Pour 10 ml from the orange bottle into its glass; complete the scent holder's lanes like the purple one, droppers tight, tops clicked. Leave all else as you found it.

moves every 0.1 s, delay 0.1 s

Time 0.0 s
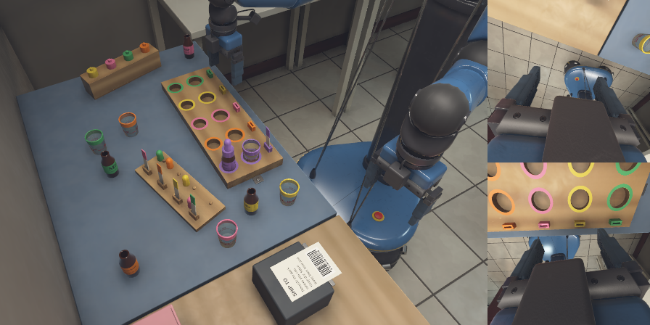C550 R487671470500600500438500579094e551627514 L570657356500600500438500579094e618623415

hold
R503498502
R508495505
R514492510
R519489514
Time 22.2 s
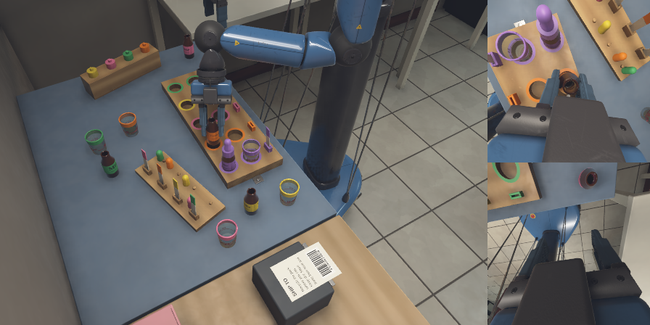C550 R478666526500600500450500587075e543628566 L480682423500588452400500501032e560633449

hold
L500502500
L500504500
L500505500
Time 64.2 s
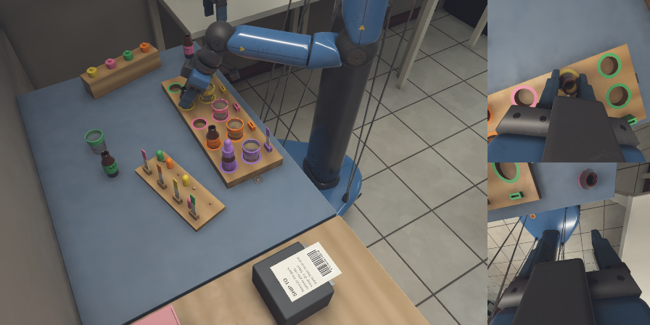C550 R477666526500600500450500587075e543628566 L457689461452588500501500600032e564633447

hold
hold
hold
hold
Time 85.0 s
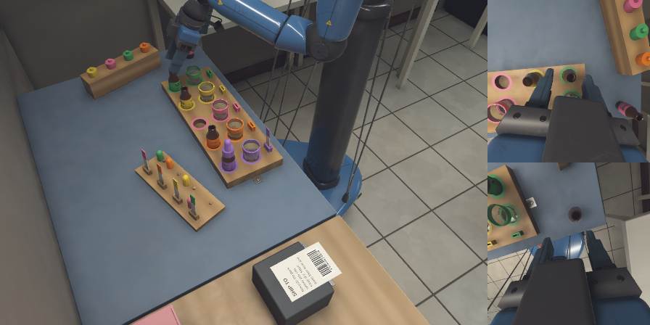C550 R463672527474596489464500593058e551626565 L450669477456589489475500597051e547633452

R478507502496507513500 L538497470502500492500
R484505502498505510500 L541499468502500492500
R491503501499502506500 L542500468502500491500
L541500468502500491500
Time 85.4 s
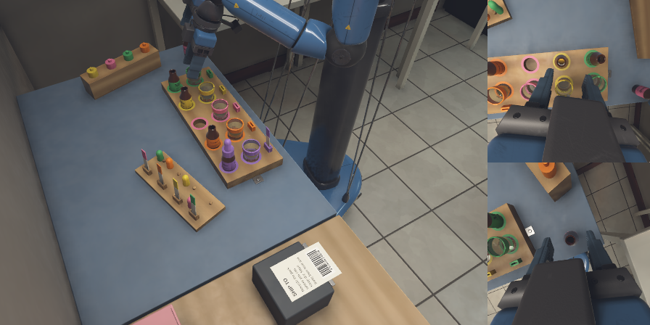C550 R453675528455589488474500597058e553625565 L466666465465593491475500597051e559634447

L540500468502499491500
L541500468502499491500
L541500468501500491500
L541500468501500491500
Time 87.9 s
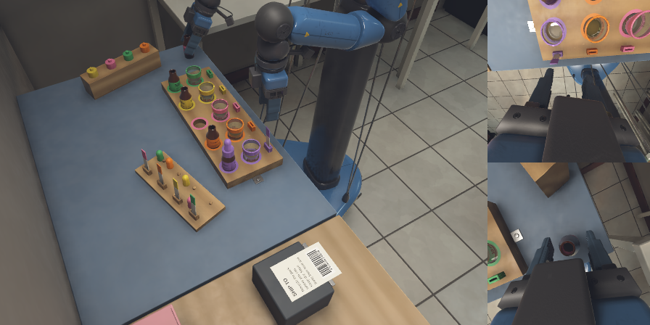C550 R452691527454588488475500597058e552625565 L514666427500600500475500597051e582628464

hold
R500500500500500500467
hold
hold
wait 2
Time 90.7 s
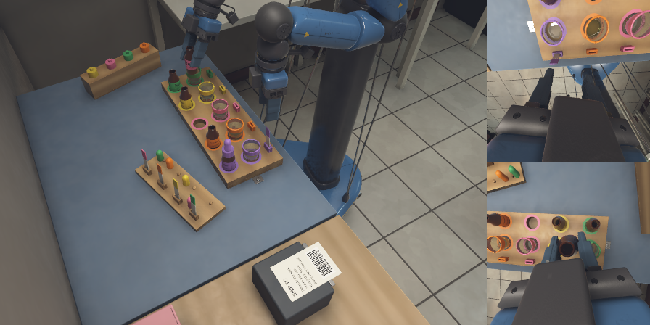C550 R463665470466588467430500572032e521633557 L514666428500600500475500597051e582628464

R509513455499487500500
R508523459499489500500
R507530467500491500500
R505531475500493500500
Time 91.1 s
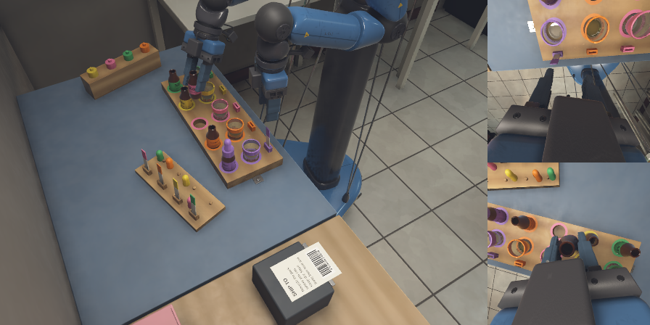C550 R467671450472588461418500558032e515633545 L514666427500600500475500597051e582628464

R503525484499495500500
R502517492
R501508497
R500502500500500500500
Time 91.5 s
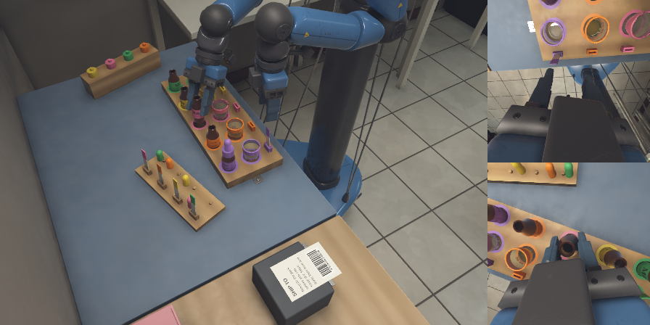C550 R469682442475588459414500551032e513633540 L514666427500600500475500597051e582628464

hold
hold
hold
R499502500
R499504500500499500500
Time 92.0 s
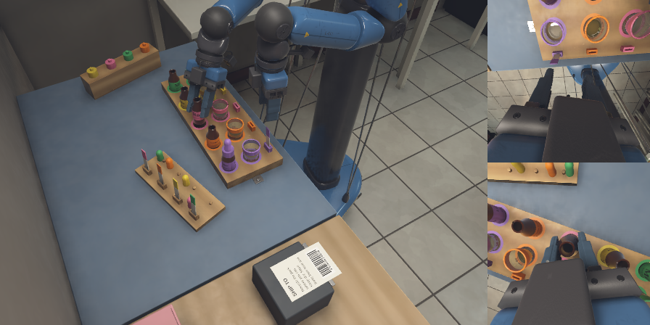C550 R469682442475588459414500551032e513633540 L514666427500600500475500597051e582628464

R500504501
R500504501
R500505500
R500505500
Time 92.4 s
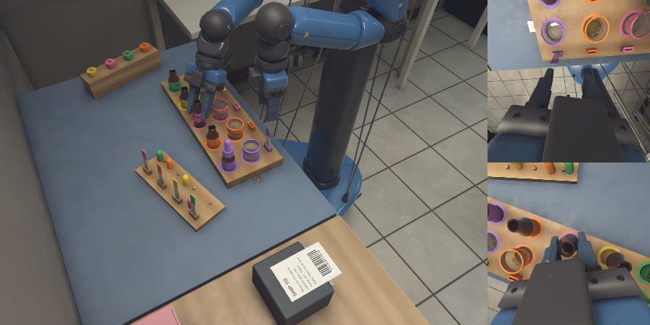C550 R469684442476588459414500550032e513633540 L514666427500600500475500597051e582628464

R500505500
R500505500
R500504500
R500504500
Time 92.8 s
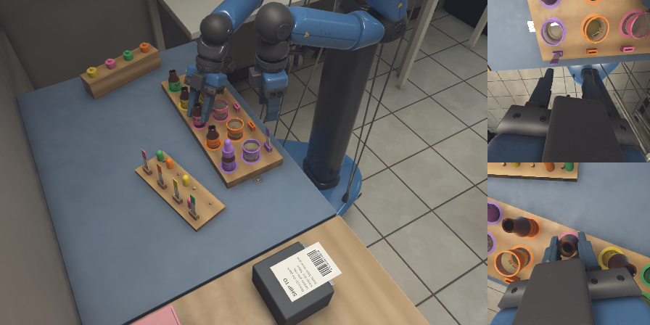C550 R468687442476588459414500550032e513633540 L514666427500600500475500597051e582628464

R500504500
R500503500
hold
hold
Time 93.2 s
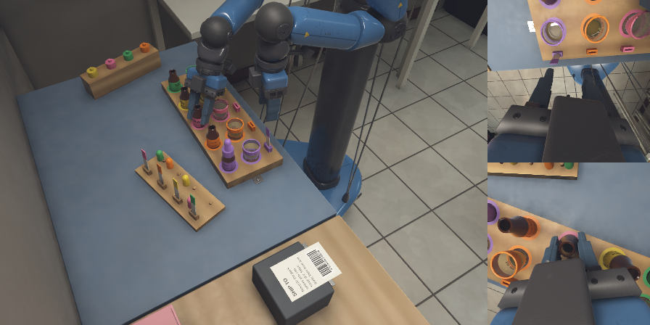C550 R468688442476588459414500550032e513633540 L514666427500600500475500597051e582628464

R501500501
hold
R500500500
hold
R500500500500500500519
hold
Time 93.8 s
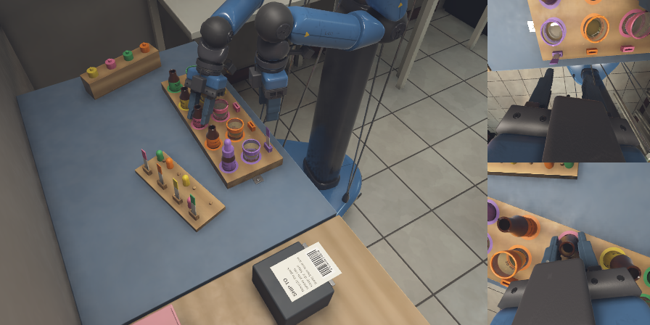C550 R469689442476588459414500550032e513633540 L514666427500600500475500597051e582628464

hold
hold
hold
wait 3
R500492500
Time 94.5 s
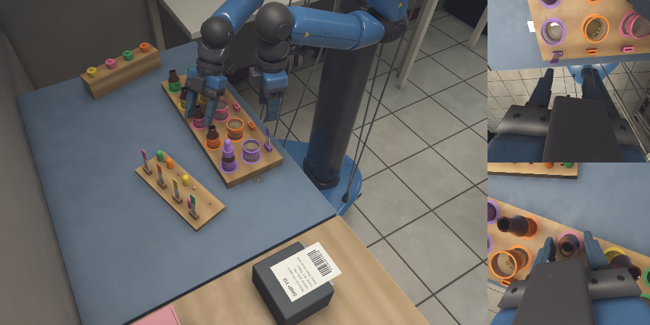C550 R469689442476588459414500550051e513633540 L514666427500600500475500597051e582628464

R500481500
R500469500
R498461501500500499497
R493462505501500499500
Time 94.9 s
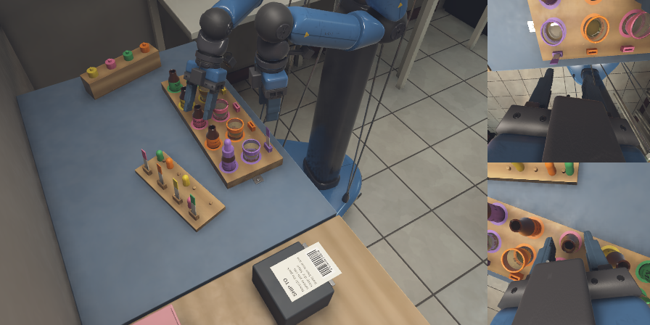C550 R469681442476588459414500550051e513633540 L514666427500600500475500597051e582628464

R487469510503500499500
R477483518505500498500
R467495525506500496500
R461501529507500496500
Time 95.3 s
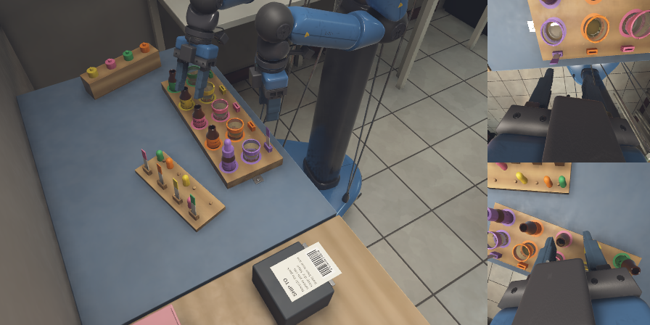C550 R463668447478590462414500550048e511633538 L515666427500600500475500597051e582628464

R459503532508500496500
R459504532508501496500
R459504532508501496500
R459504532508500496500
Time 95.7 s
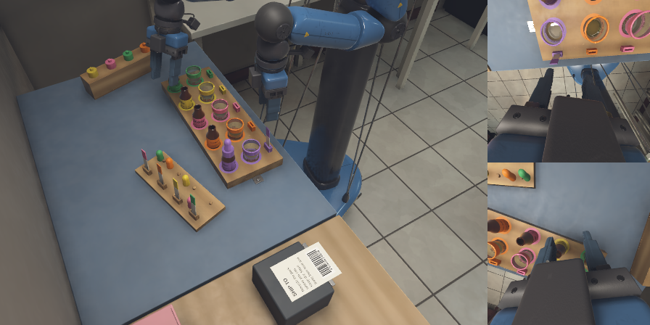C550 R445669460484595472414500550048e505632535 L514666427500600500475500597051e582628464

R459504532508500496500
R459504532508500496500
R459504532508500496500
R458503532508501496500
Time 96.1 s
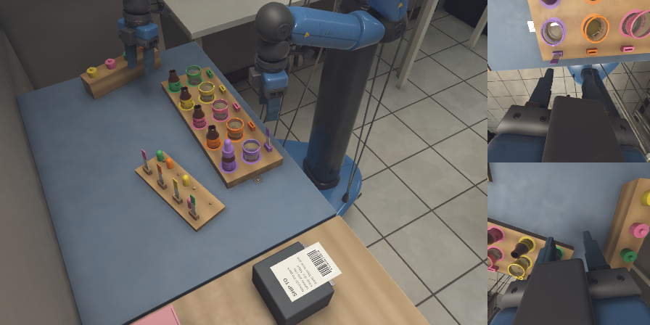C550 R427671474491598483414500550048e494629532 L514666427500600500475500597051e582628464

R459503532508501496500
R462503530507500496500
R466502527507500496500
R474501520505500498500
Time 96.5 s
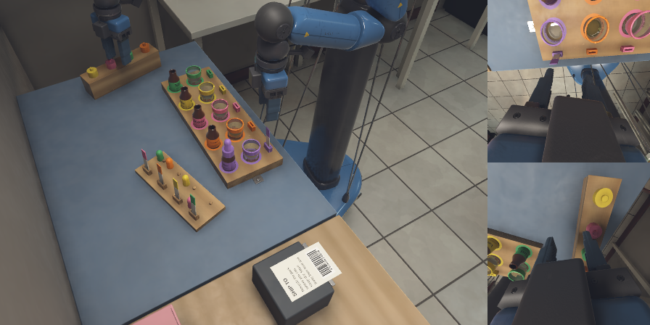C550 R408673488498600495414501551048e480623529 L514666427500600500475500597051e582628464

R484500512503500499500
R493500506
hold
hold
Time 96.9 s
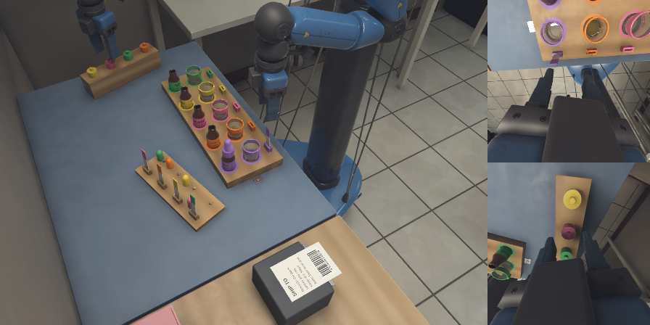C550 R400673494501600500414501551048e472619528 L514666427500600500475500597051e582628464

hold
hold
hold
R500506500
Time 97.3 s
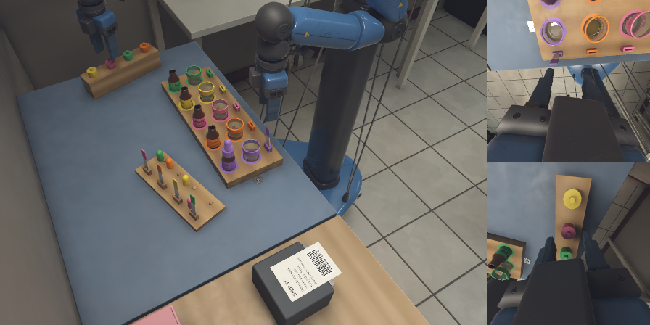C550 R400673494500600500414500551048e472619529 L514666427500600500475500597051e582628464

R500513499
R500517499
R500518500
R500515500
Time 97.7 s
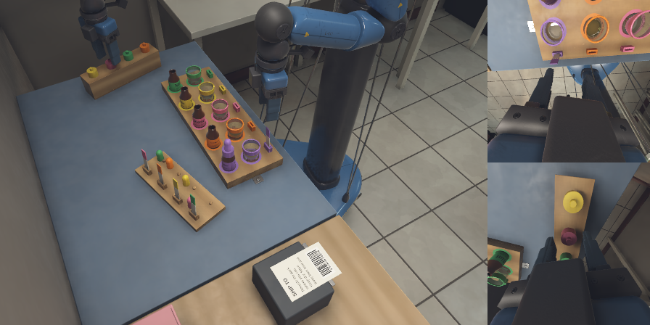C550 R400679494500600500414500551048e472619528 L514666427500600500475500597051e582628464

R500511500
R500505500
hold
hold
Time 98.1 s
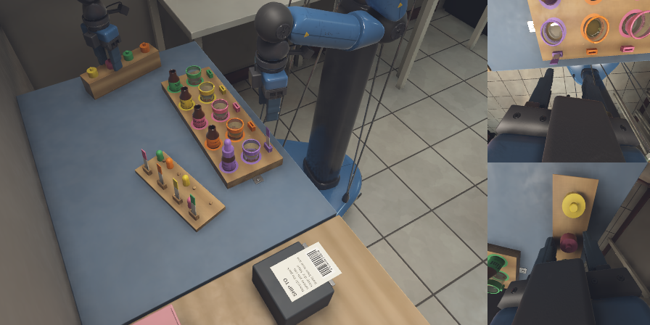C550 R400683494500600500414500551048e472619528 L514666427500600500475500597051e582628464

R501500500500500500466
hold
R500500500
hold
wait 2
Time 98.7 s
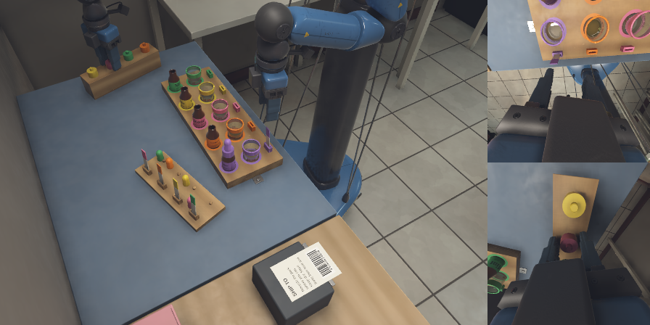C550 R400683494500600500414500551031e472619528 L514666427500600500475500597051e582628464

hold
hold
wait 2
R500494500
R500487500
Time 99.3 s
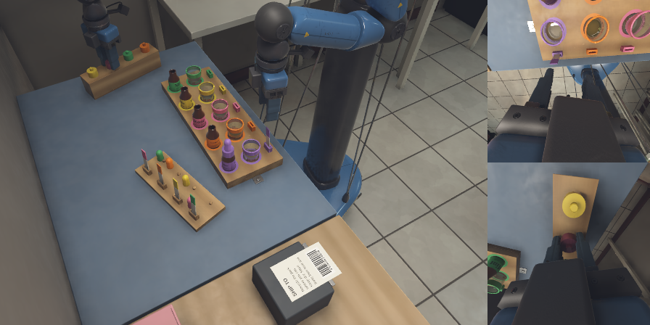C550 R400683494500600500414500551027e472619528 L514666427500600500475500597051e582628464

R500479500
R501472500
R501469500
R502471499
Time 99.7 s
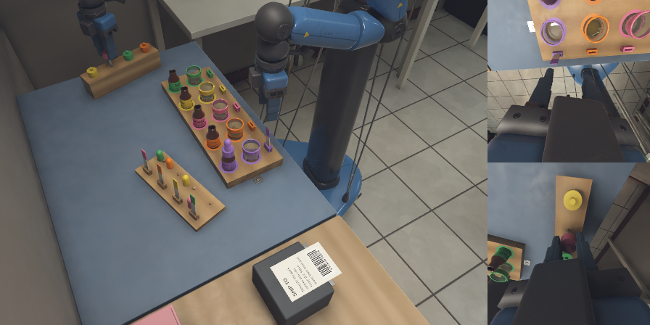C550 R400672494500600500414500551027e472619528 L514666427500600500475500597051e582628464

R506478496
R511486491
R519493486
R526496481
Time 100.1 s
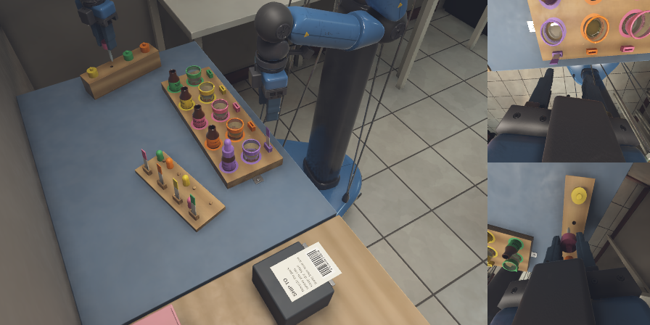C550 R404664491500600500414500551027e473619528 L514666428500600500475500597051e582628464

R533497475
R538498472
R540498470
R540497470
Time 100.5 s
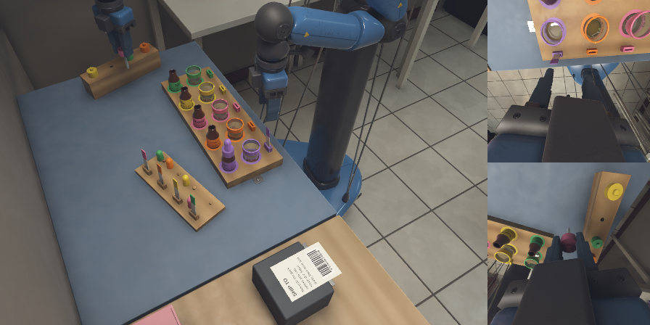C550 R419663480500600500414500551027e481623525 L514666427500600500475500597051e582628464

R541497470
R541498470
R540498470
R540497470
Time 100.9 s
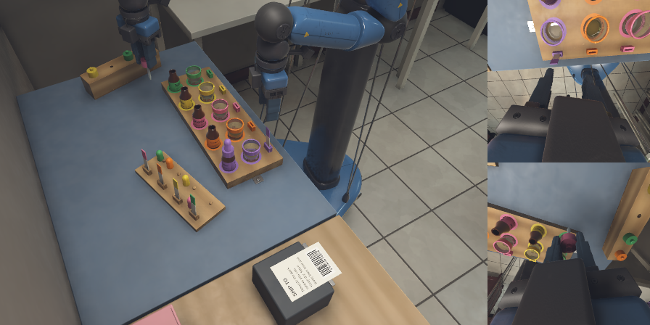C550 R437662467500600500414500551027e490625523 L514666427500600500475500597051e582628464

R540497470
R540498470
R539498471
R536498473
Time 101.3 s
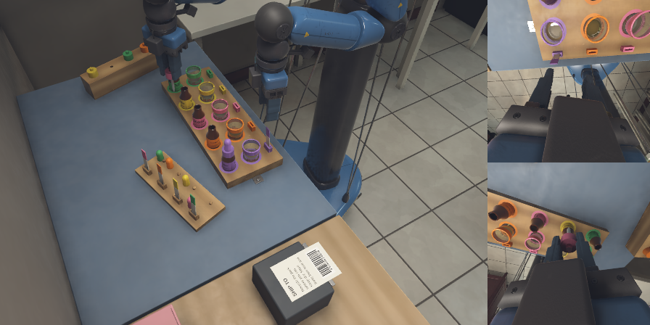C550 R455661453500600500414500551027e496625518 L514666427500600500475500597051e582628464

R530500477
R524502482
R516504489
R509505494
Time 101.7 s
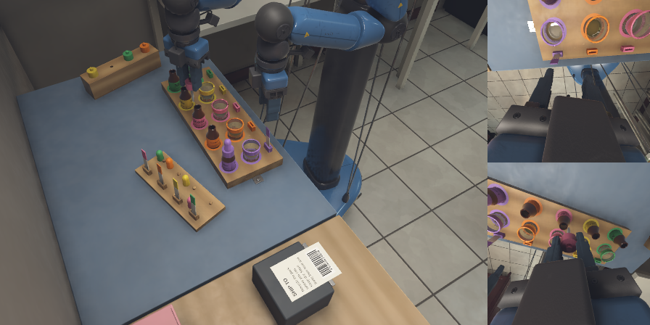C550 R468661444500600500414500551027e500625514 L514666427500600500475500597051e582628464

R505504497
R501501499
hold
hold
R500507500
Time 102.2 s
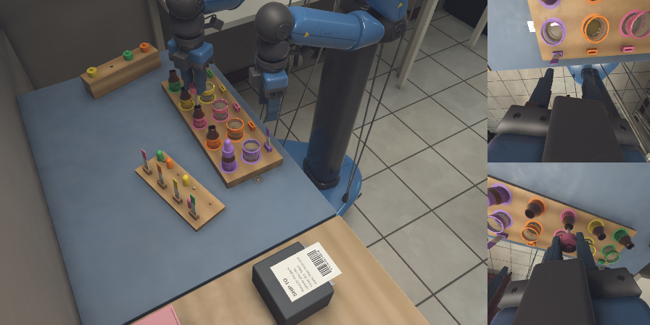C550 R469663443500600500414500551027e501625514 L514666427500600500475500597051e582628464

R500516501
R500523501
R500524500
R500519500
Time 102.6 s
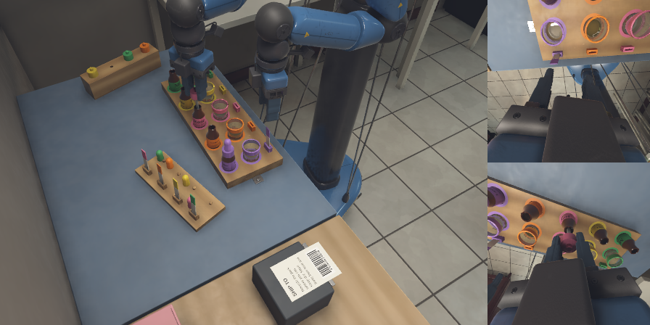C550 R469669443500600500414500551027e501625515 L514666427500600500475500597051e582628464

R500513500
R500506500
hold
R500500500
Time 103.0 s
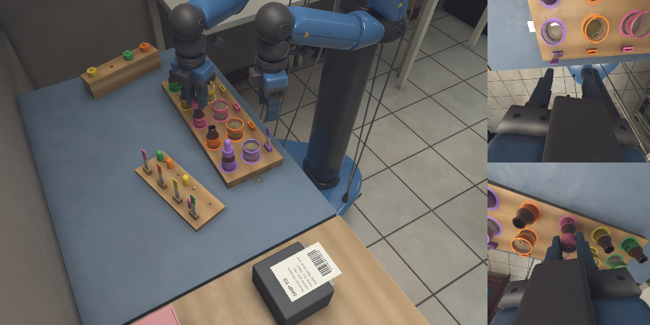C550 R469675443500600500414500551027e502626516 L514666427500600500475500597051e582628464

hold
hold
R500501500
R500502500
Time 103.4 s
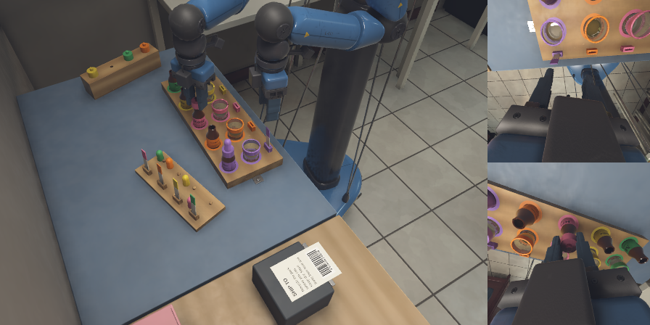C550 R469675443500600500414500551027e502626516 L514666427500600500475500597051e582628464

R500503500
R500503500
R501503501
R501503501
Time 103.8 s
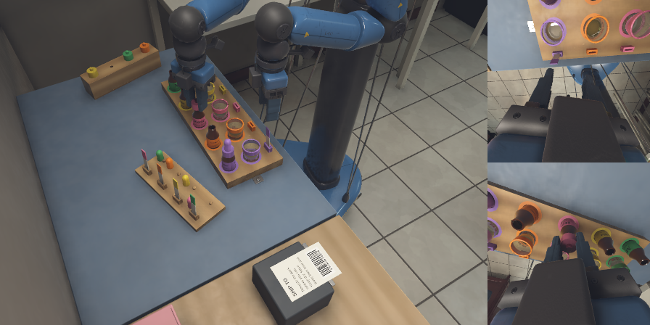C550 R469676443500600500414500551027e502626516 L514666427500600500475500597051e582628464

R500504500
R500504500501499500500
hold
hold
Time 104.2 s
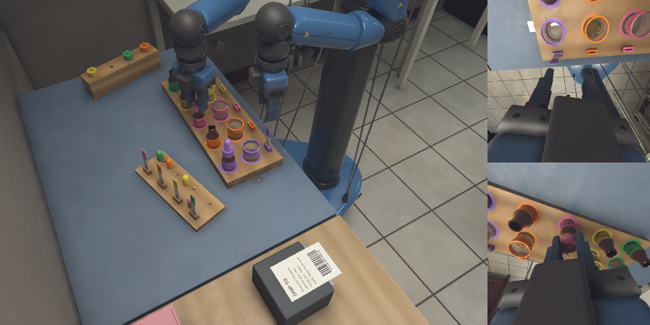C550 R469678443500600500414500550027e502626516 L514666427500600500475500597051e582628464

hold
R500501500
R500502500500503500500
R500503500500514500500
R500503500500527500500
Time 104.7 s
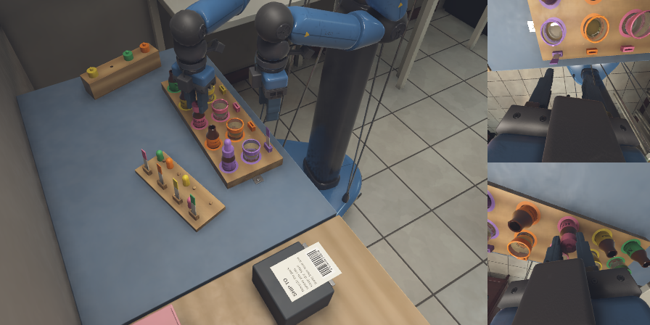C550 R469678443500600501414500551027e502626516 L515666428500600500475500597051e582628464

R500503500500539500500
R500504500500547500500
R500504500500550500500
R500504500500550500500
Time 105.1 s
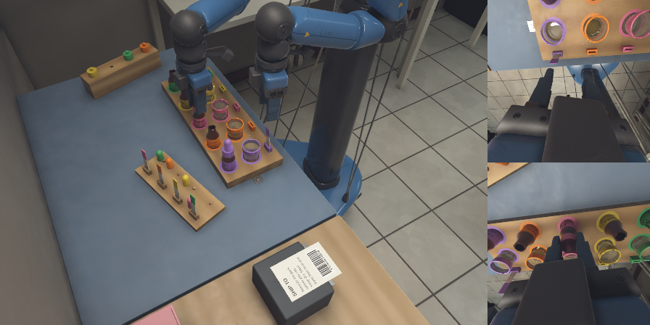C550 R469678443500600501453500588027e502626516 L515666428500600500475500597051e582628464

R500505500500550500500
R500505500500550500500
R500505499500551500500
R500505499500551500500
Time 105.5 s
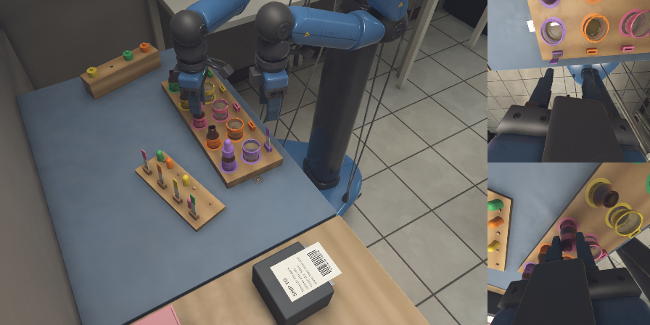C550 R470679443500600500526500596027e502626516 L515666428500600500475500597051e582628464

R500505499499551500500
R500505499499550500500
R499505499499550500500
R499505500500549500500
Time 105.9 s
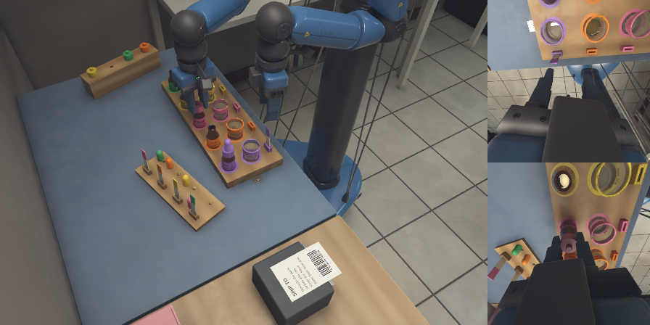C550 R470679443500600500586500552027e502626516 L515666428500600500475500597051e582628464

R499505500500543500500
R500505500500535500500
R500505500500520500500
R499505500500507500500
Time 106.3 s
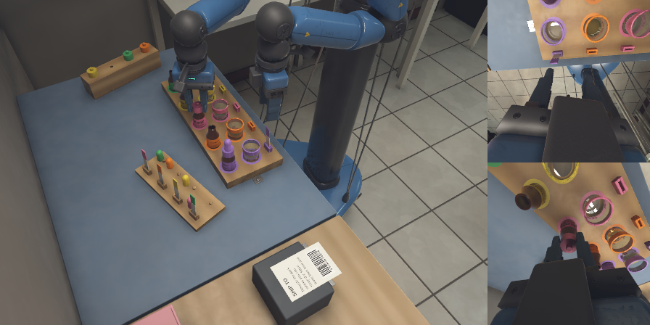C550 R470679443500600500600500490027e502626515 L515666428500600500475500597051e582628464

hold
hold
R499503501
R500500501499500500512
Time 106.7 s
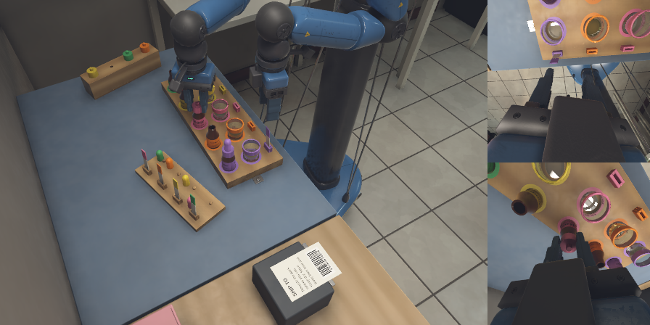C550 R470679443500600500599500484027e502625515 L515666428500600500475500597051e582628464

hold
hold
R500500500
hold
